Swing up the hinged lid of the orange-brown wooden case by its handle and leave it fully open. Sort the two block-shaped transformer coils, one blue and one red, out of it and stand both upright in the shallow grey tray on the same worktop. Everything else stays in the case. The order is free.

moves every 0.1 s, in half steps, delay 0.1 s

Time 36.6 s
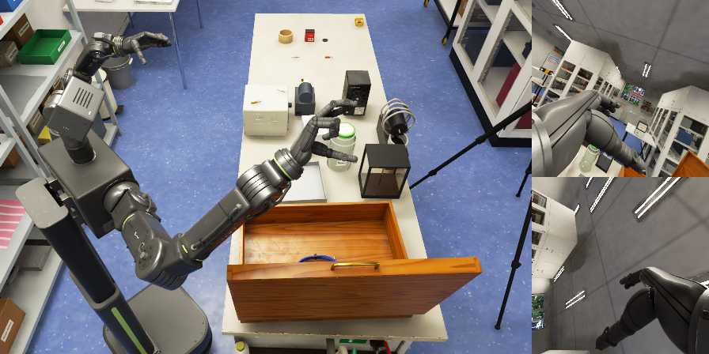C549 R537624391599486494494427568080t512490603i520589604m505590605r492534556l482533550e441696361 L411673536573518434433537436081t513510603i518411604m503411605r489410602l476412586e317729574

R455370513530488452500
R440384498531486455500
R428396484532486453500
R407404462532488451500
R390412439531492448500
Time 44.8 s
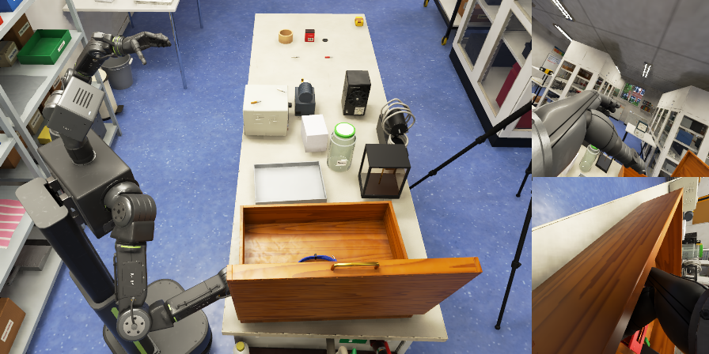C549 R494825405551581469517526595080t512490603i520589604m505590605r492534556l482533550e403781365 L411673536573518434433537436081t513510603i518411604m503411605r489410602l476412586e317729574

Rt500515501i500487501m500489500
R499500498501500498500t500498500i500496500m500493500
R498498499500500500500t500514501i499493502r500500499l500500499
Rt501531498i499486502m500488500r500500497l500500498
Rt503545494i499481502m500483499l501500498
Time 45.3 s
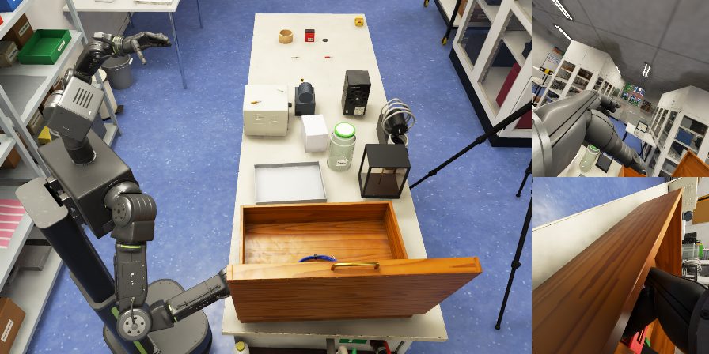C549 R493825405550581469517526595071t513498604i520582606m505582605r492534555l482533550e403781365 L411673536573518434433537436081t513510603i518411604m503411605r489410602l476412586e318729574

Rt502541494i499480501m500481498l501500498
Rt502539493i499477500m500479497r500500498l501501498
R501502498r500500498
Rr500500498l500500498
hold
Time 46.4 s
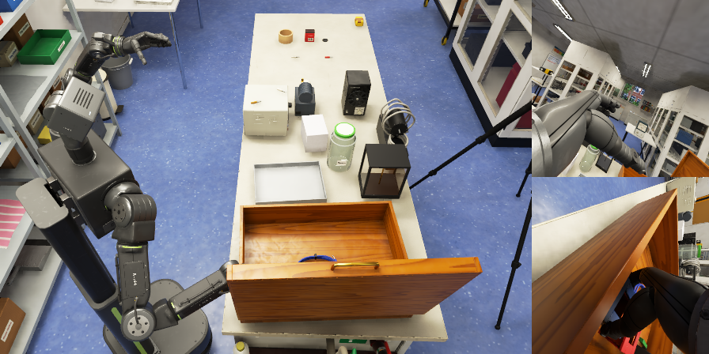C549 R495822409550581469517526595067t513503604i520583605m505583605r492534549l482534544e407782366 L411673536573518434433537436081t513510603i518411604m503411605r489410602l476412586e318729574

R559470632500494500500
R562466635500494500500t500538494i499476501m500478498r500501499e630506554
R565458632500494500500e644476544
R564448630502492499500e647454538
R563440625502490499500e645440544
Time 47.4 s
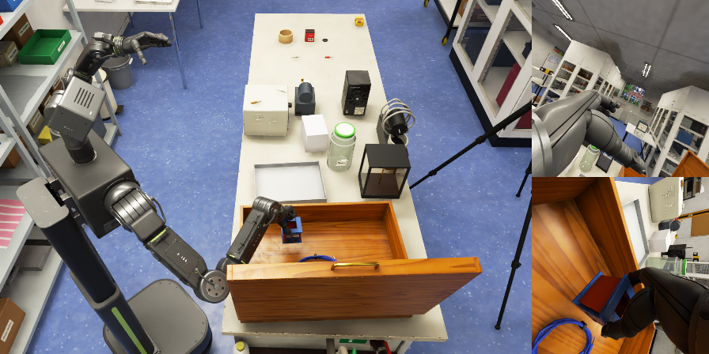C549 R520803461553580474506527596068t512503604i521583605m506583605r492536547l482535543e458773389 L411673536573518434433537436081t513510603i518411604m503411605r489410602l476412586e317729574

R513414620502470499500e573434580
R492432628502468499500e557450586
R471462635502468499500e536478595
R457494640502468501500e519502603
R447524639502472501500
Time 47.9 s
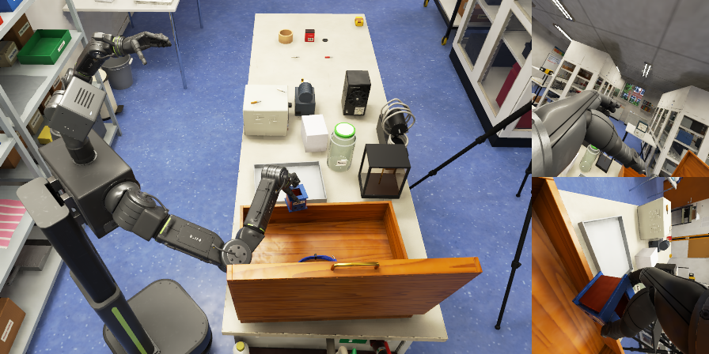C549 R523788486557580485488527596068t512503604i521583605m506583605r492536547l482535543e473761406 L411673536573518434433537436081t513510603i518411604m503411605r489410602l476412586e317729574

R443548634502474501500
R442564629502478501500
R443574623502482499500
R447580618502484499500t504538494
R449584608502486499500
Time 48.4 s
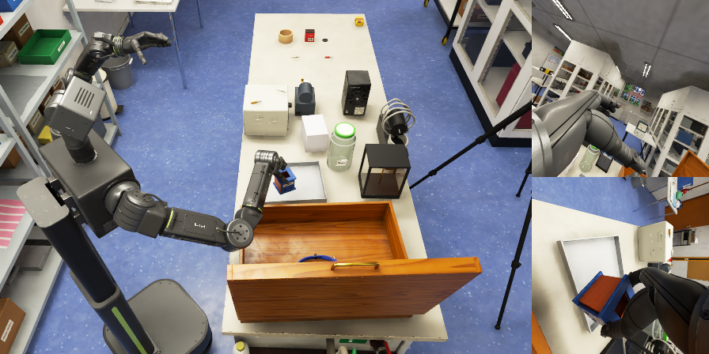C549 R514796511559581494473527592068t512503604i521583605m506583605r492536547l482535543e471767426 L411673537573518434433537436081t513510603i518411604m503411605r489410602l476412586e317729574

R456580592502488501500
R467568568
R478550544
hold
hold
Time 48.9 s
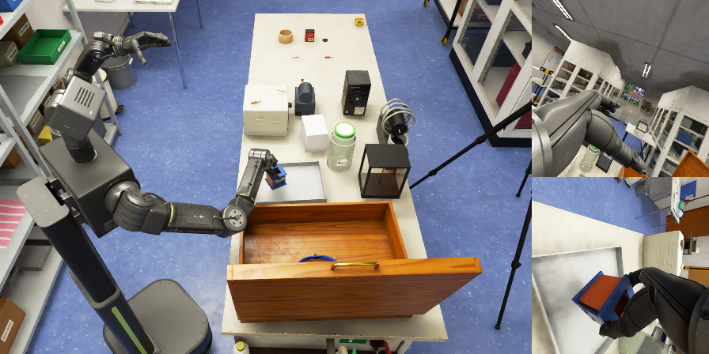C549 R506813531559581498466527590068t514502604i521583605m506583606r492536547l482535543e465771442 L411673537573518434433537436081t513510603i518411604m503411605r489410602l476412586e317729574

Rt501538493
hold
hold
R496520499
R497540497
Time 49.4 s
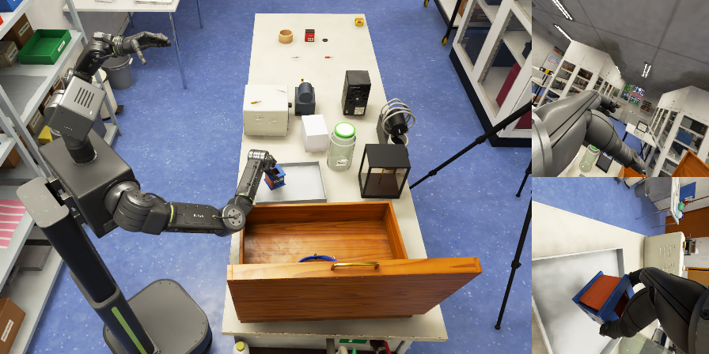C549 R506815532559581499466526590067t514503604i521583605m506583606r492536547l482535543e465772443 L411673537573518434433537436081t513510603i518411604m503411605r489410602l476412586e317729574

R499554498
R499552498t500537494
R499546498
R497534497
R497520497
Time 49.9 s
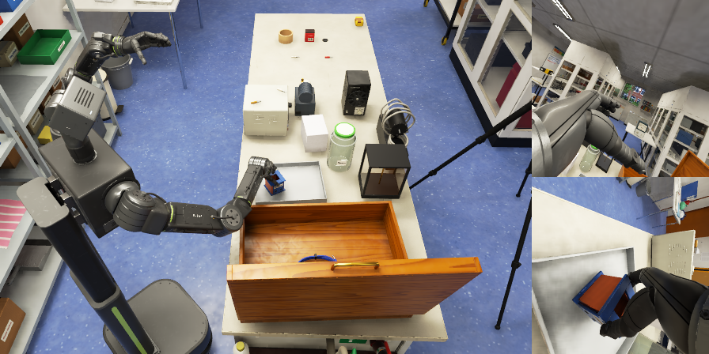C549 R506825532559581499466526590067t514503604i521583605m506583606r492536547l482535543e462774444 L411673537573518434433537436081t513510603i518411604m503411605r489410602l476412586e317729574

hold
hold
hold
hold
R499498498500500500500
hold
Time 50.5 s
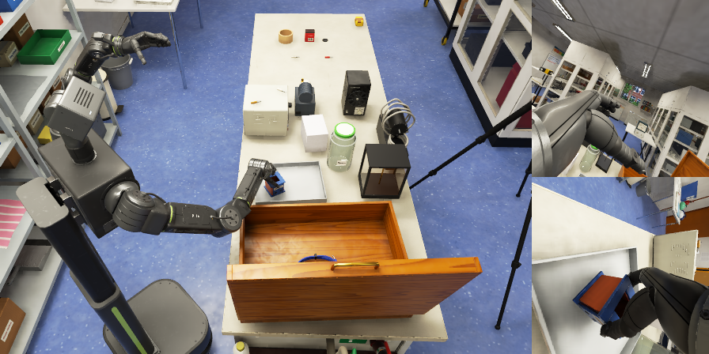C549 R505827532559581500466526590068t513503604i520583605m505583606r492536547l482535543e461775445 L411673537573518434433537436081t513510603i518411604m503411605r489410602l476412586e317729574

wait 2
Rt500532496i499479501m500481498
R501502498498500501500t500514500i500491501m500492500
Rt500499500i500501500m500501500
Rm500501500
Rt500499500i500502500m500502500
Rt500499500i500502500m500502500
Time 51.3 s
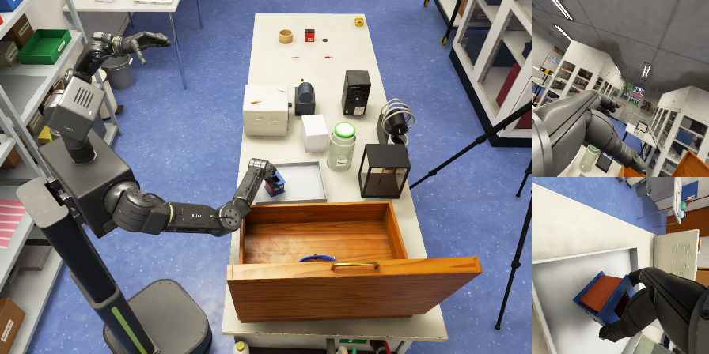C549 R505827532558581499466526590072t513500604i520585605m505584605r492536547l482535543e461775445 L411673536573518434433537436081t513510603i518411604m503411605r489410602l476412586e317729574

Rt500497500i500504499m500504500
Rt500489498m500504500r500498502l500499501
Rt500489498r500499505l500498504
Rt500494499r500499504l500499503
Rl501499505
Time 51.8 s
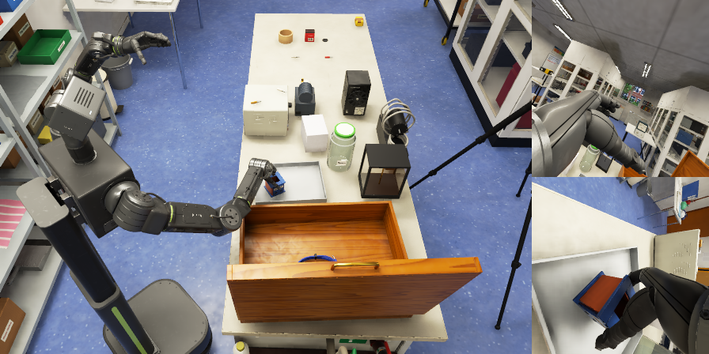C549 R506827533558581499465527590080t513488603i520589604m505589605r492534550l482533545e461775445 L411673537573518434433537436081t513510603i518411604m503411605r489410602l476412586e317729574

Rt500501501r500501503
Rr500500503l500500503
hold
R495492496r500500502l500500501
R489472493r500500501
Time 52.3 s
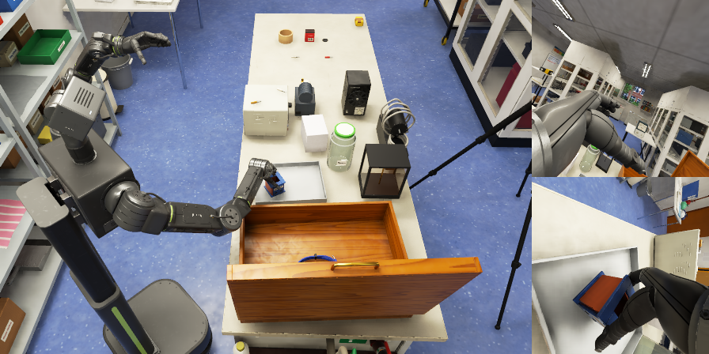C549 R506827533559581499465527590080t513489603i520589604m505589605r492534554l482533549e461775445 L411673537573518434433537436081t513510603i518411604m503411605r489410602l476412586e317729574

R482448489504502501500
R481418480510506501500r500499501
R486398469518512501500
R503390451534522499500
R519394437546530498500
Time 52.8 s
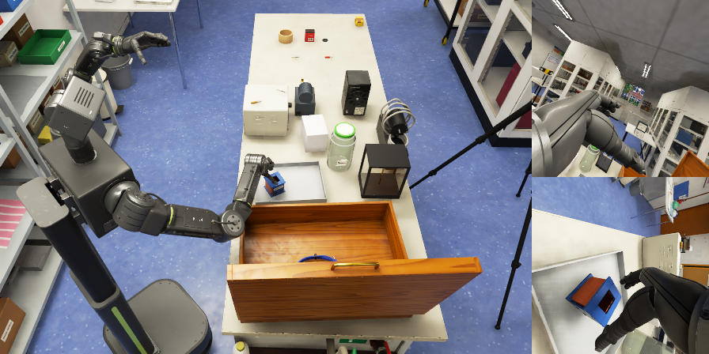C549 R503816530558581501468522592080t513489603i520589604m505589605r492534556l482533550e464775439 L411673537573518434433537436081t513510603i518411604m503411605r489410602l476412586e317729574

R533408424554536498500
R540424416556540499500
R542438406554544498500
R543450398552546498500
R543460387548550499500
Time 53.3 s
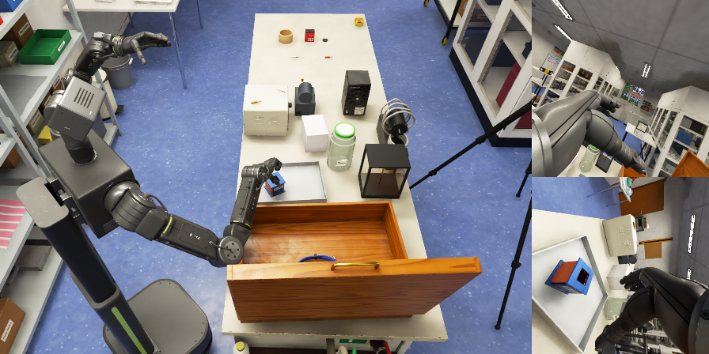C549 R510797514561578515495485599080t513489603i520589604m505589605r492533556l482533550e464778417 L411673536573518434433537436081t513510603i518411604m503411605r489410602l476412586e317729574

R542470377546554498500
R542480364540558499500
R540490355535560501500
R538498349529560502500e415546448
R534506347522560504500e416544460
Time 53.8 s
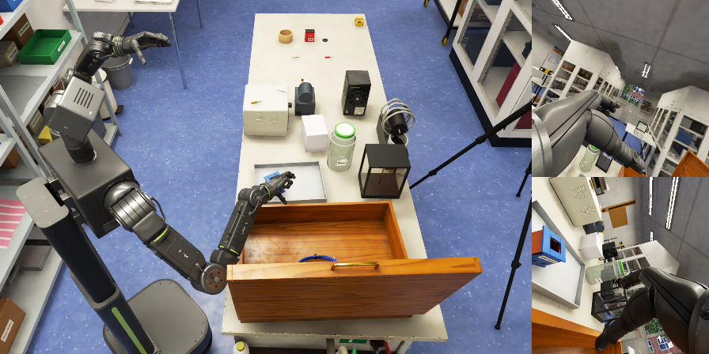C549 R518791492566574515527458587080t513489603i520589604m505589605r492533556l482533550e452785399 L411673536573518434433537436081t513510603i518411604m503411605r489410602l476412586e317729574

R530514346515560506500
R526520345510560509500
R522526346503558511500
R515532347498558514500
R511538347493558517500
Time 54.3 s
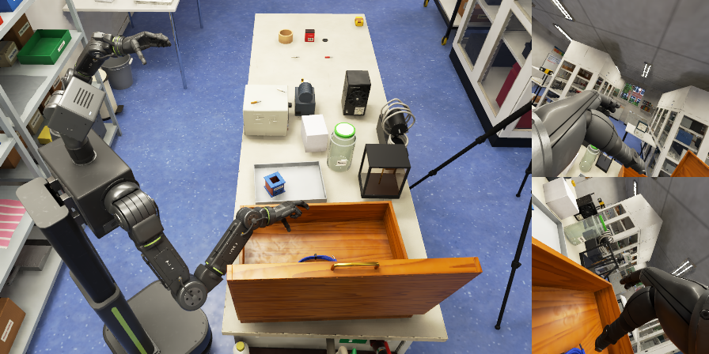C549 R524795458563577495563452561080t513489603i520589604m505589605r492533556l482533550e437792391 L411673536573518434433537436081t513510603i518411604m503411605r489410602l476412586e318729574

R506542348490558520500
R502546351487558523500
R496550356483558524500
R492554363480556526500
R488552378480552528500
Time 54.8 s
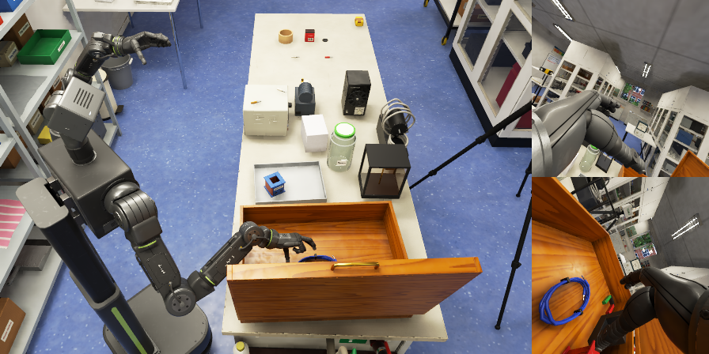C549 R525804427544584467588467534080t513489603i520589604m505589605r492533556l482533550e429794388 L411673536573518434433537436081t513510603i518411604m503411605r489410602l476412586e318729574

R487544403483542524500
R488532430486532519500
R490520460491520512500
hold
hold
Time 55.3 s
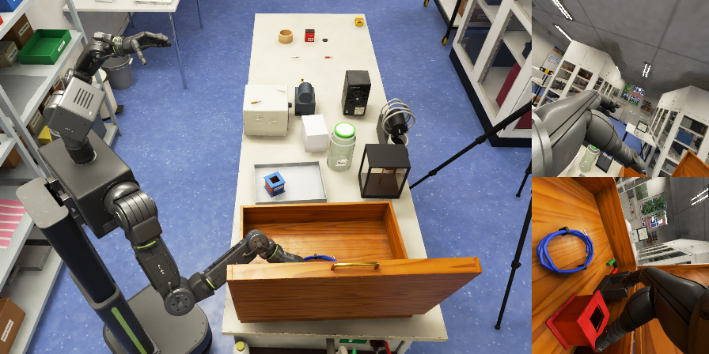C549 R523811410522584451597482513080t513489603i520589604m505589605r492533556l482533550e428795389 L411673536573518434433537436081t513510603i518411604m503411605r489410602l476412586e318729574

hold
R496520491500502500500e493498494
R494540484
R496556478500502500500
R496560476
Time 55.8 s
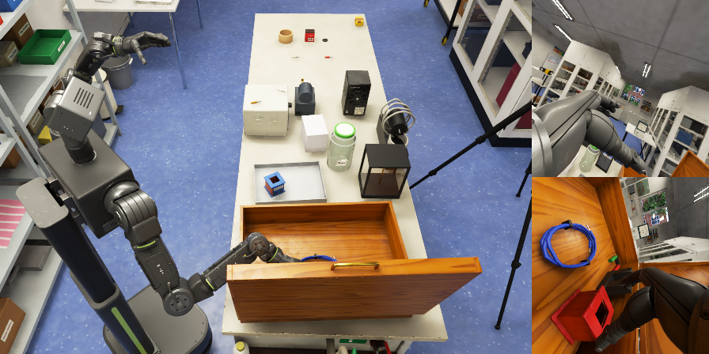C549 R522815409521584450598482512080t513489603i520589604m505589605r492533556l482533550e428795389 L411673536573518434433537436081t513510603i518411604m503411605r489410602l476412586e318729574

R498554479
R499546481
R499530487
hold
hold
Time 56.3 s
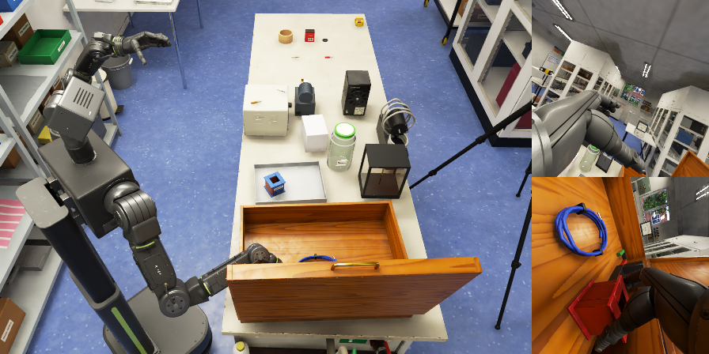C549 R523825405521584449598483511080t513489603i520589604m505589605r492533556l482533550e424796388 L411673536573518434433537436081t513510603i518411604m503411605r489410602l476412586e317729574

hold
hold
Rt499508502i500490502m500495500
R498498499502500499500t499513502i500484502m500489500
Rt500512501i500497501m500488500
R498500499500500500500t500498500m500488500
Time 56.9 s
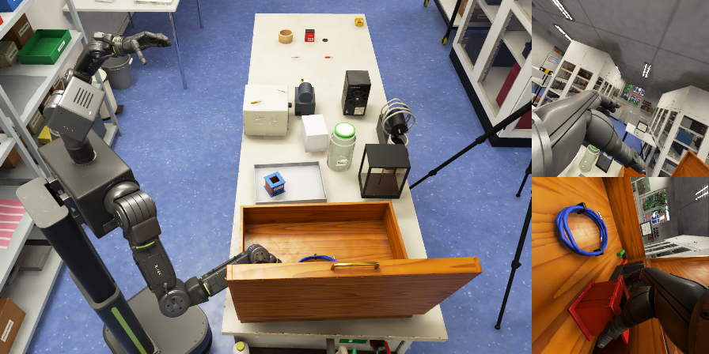C549 R522825405521584450598482511077t512493603i520583605m505582605r492533556l482533550e424796389 L411673536573518434433537436081t513510603i518411604m503411605r489410602l476412586e317729574

R499500498500500500500t501505503i500493501m500498500
Rt500519504i499481502m500491500r500500498l500500498
R499500498502500501500t501535502i499477501m500486499
Rt501537499i499479500m500482497r500500497l501500498
Rt501537498i499477500m500480497l501501498
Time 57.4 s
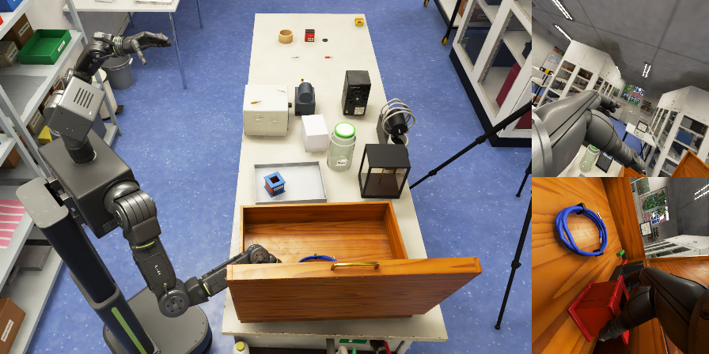C549 R523825405521584451598482511067t513499606i519580605m505578606r492533554l482533548e424796388 L411673536573518434433537436081t513510603i518411604m503411605r489410602l476412586e317729574

Rr500500498
Ri499479500r500500498l500500498
Rm499481497r500500498l500500498
R498490501
R500472506498498499500t501536498r500500498l500500498
R505450528498492499500
R511434559498482499500
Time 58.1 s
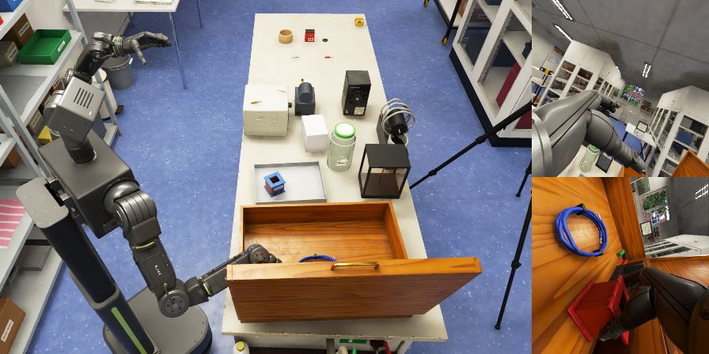C549 R522824405521584451598482511066t512499606i520578605m505577605r492533550l482534545e424796388 L411673536573518434433537436081t513510603i518411604m503411605r489410602l476412586e318729574

R512426592498470499500r499501499l500501499
R516424616498462499500
R516424631500456500500
R517426635500454500500t500537498r500501499l500501499
R514430639500452500500e568480531
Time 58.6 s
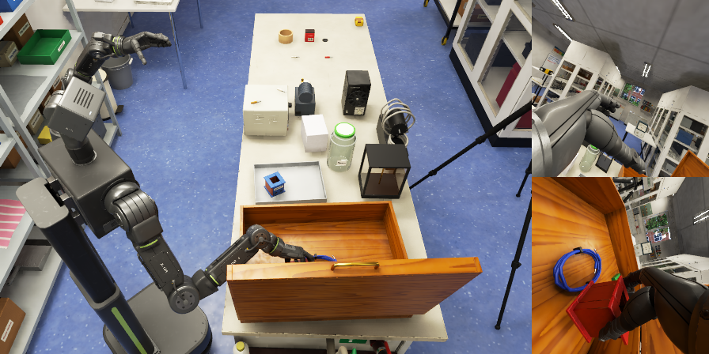C549 R526811423530584454594483531066t512498606i520578605m505577606r491534548l482534543e432794391 L411673536573518434433537436081t513510603i518411604m503411605r489410602l476412586e317729574

R511430640501452498500
R509434641502450499500
R508436643502450499500
R508442645502450501500r500501499
R507446647502450501500
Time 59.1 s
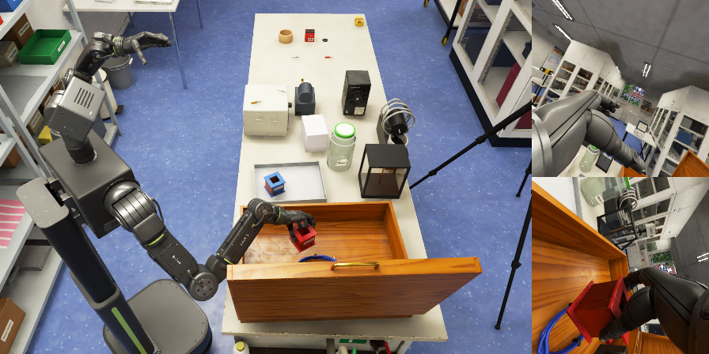C549 R529798453544583467578483560066t512498605i520578605m505577605r492535548l482535542e446790399 L411673536573518434433537436081t513510603i518411604m503411605r489410602l476412586e317729574

R505454649502450501500
R504460651502452499500
R502470652502454499500
R501482654502454499500
R499498653502458499500
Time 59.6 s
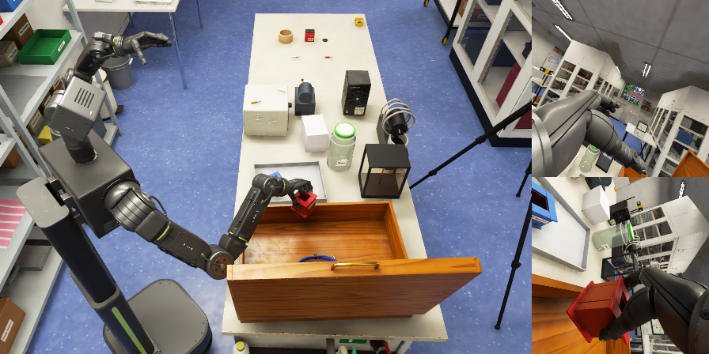C549 R531790484552584483554483582066t512498605i520578605m505577605r492536547l482535542e457785415 L411673536573518434433537436081t513510603i518411604m503411605r489410602l476412586e317729574

R500516651502460499500
R501538646502466499500
R502558637502472499500
R501578623502478499500t501536499
R502594604502482499500
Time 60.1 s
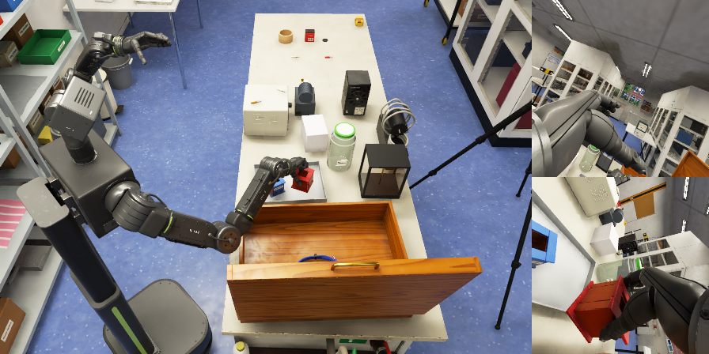C549 R532795515555584497531483594066t511498605i520578605m505577605r492536547l482535542e461780434 L411673537573518434433537436081t513510603i518411604m503411605r489410602l476412586e317729574

R503594580
R500584552
R498558529502496499500
R497532512
hold
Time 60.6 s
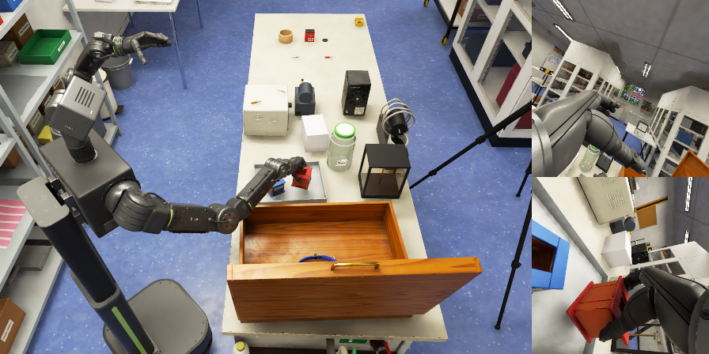C549 R533812530555584502524483596066t512498605i520578605m505577606r492536547l482535542e458776449 L411673537573518434433537436081t513510603i518411604m503411605r489410602l476412586e317729574

R496500499500500500500
hold
hold
R497518497
R497538497
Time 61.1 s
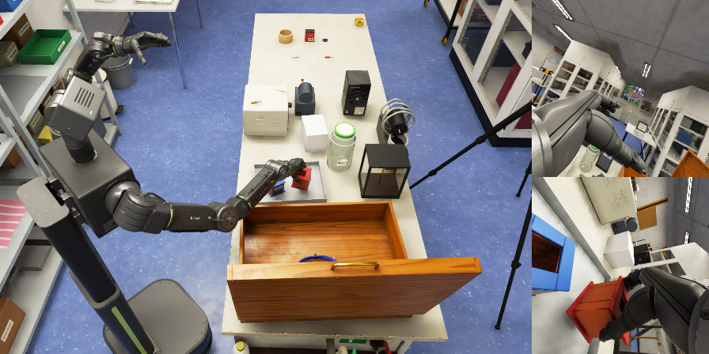C549 R533815532555584502523482596066t512498605i520577605m505577606r492536547l482535542e458776450 L411673537573518434433537436081t513510603i518411604m503411605r489410602l476412586e317729574

R497552497
R499552498
R497544497
R497532497t501535499m499482498
R497518495
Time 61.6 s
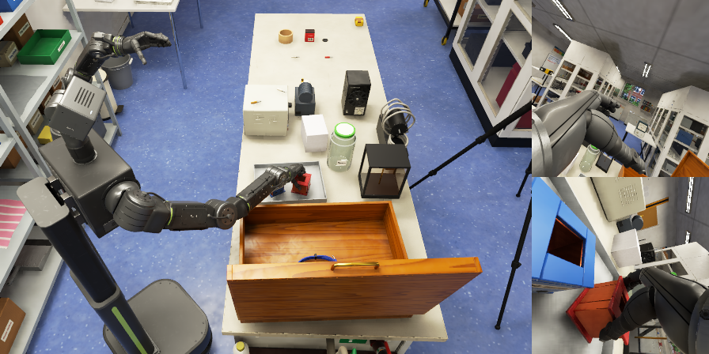C549 R533823532555584502523482596066t512498605i520577605m505577606r492536547l482535542e457776453 L411673537573518434433537436081t513510603i518411604m503411605r489410602l476412586e317729574

hold
hold
hold
hold
R497500497499500502500t500526501i500485501m500486499
Rt500509502i500495501m500495500
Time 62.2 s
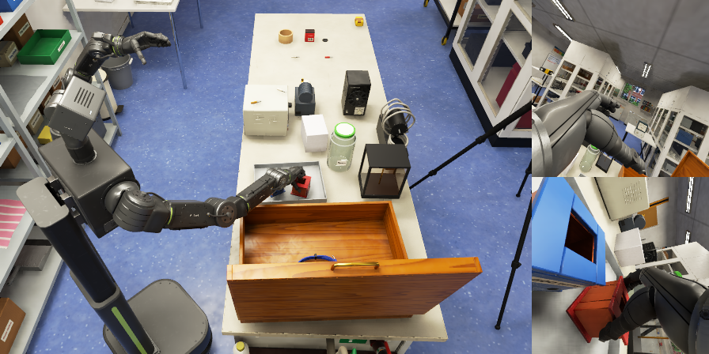C549 R533827531555583503523482596066t512498605i519577605m505577606r492536547l482535542e457775454 L411673537573518434433537436081t513510603i518411604m503411605r489410602l476412586e317729574

Rt500499500i500501500m500501500
R499500498499500502500t500499500m500501500
Rt501500500i500501500m500502500
Rt501500500i500501500m500502500
Rt500499500i500505500m500507500r500499501l500499501
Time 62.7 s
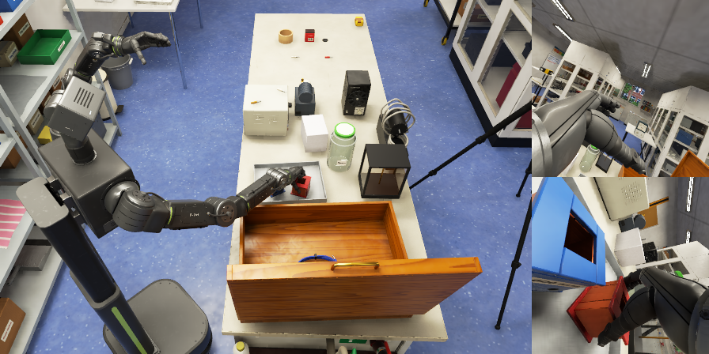C549 R533827531554584503523482596073t512494605i519581605m505579606r492536547l482535542e457774454 L411673536573518434433537436081t513510603i518411604m503411605r489410602l476412586e317729574

Rt501497499i500506500m500510499r500498503l500499503
Rt501496499i501505500r500499505l501498504
R497496497t501496498i501503499l501499504
Rt500498500r500500502
R492486498r500500502
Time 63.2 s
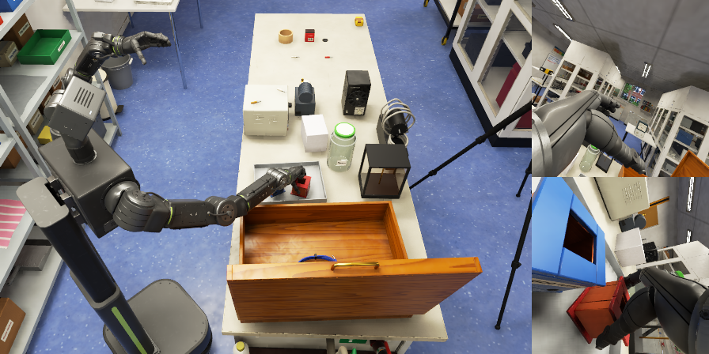C549 R533827532554584502523482596080t513490603i520588605m505589605r492534551l482533546e457774455 L411673537573518434433537436081t513510603i518411604m503411605r489410602l476412586e317729574

R486468498i501503499l500500501
R476440496r500500502l500500501
R465416490i500503499r500500502l500500501
R456398478l500500501
R449390461r500500501l500500501
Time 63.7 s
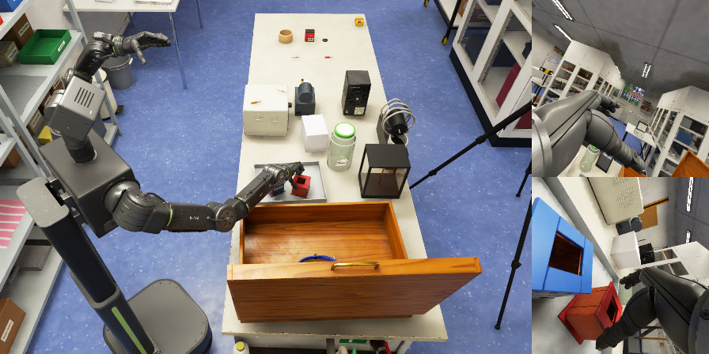C549 R531821532554584502523483596080t513490603i520589604m505590605r492534554l482533548e456778450 L411673537573518434433537436081t513510603i518411604m503411605r489410602l476412586e317729574

R445392445i500499500r500500501l500500501
R443396435
R447410436
R458428443i500501500
R470452459
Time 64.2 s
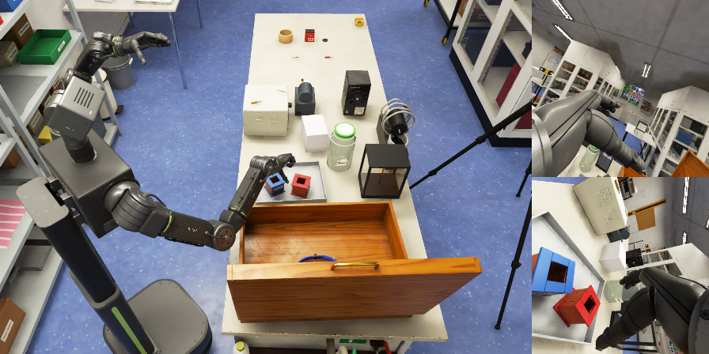C549 R519798522554584503523482596080t513490603i520589604m505590605r492534555l482533549e456784435 L411673537573518434433537436081t513510603i518411604m503411605r489410602l476412586e317729574

R484474477
hold
R497496495
hold
hold
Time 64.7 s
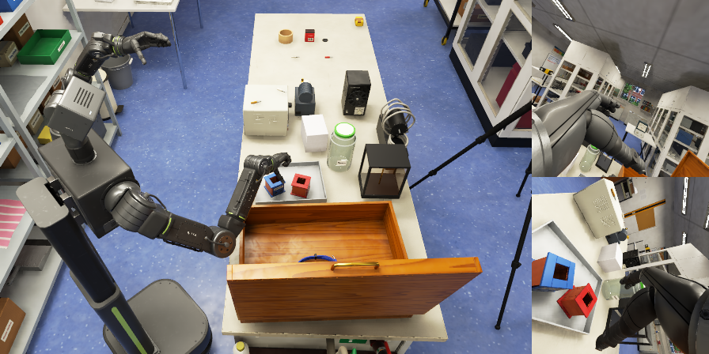C549 R516792517554584502523482596080t513490603i520589604m505590605r492534555l482533549e457785431 L411673537573518434433537436081t513510603i518411604m503411605r489410602l476412586e317729574

R499498498
hold
hold
hold
hold
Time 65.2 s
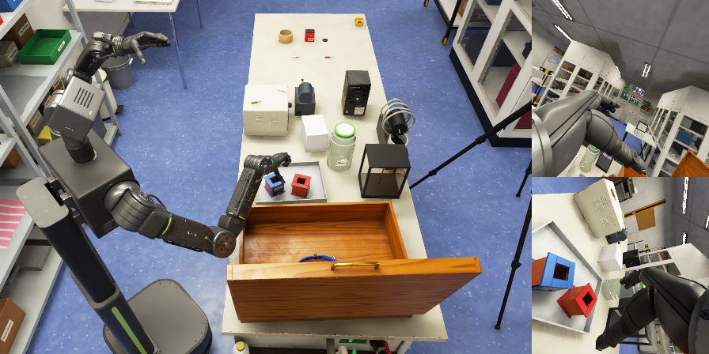C549 R516792517554584502523483596080t513490603i520589604m505590605r492534555l482533549e457785431 L411673537573518434433537436081t513510603i518411604m503411605r489410602l476412586e317729574

hold
hold
hold
hold
hold
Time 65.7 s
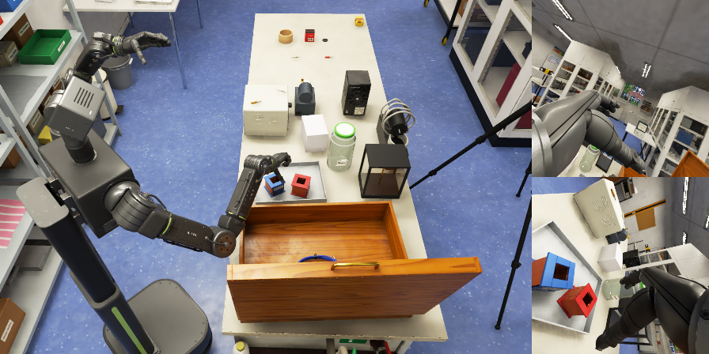C549 R516792517554584502523483596080t513490603i520589604m505590605r492534555l482533549e457785431 L411673537573518434433537436081t513510603i518411604m503411605r489410602l476412586e317729574

done
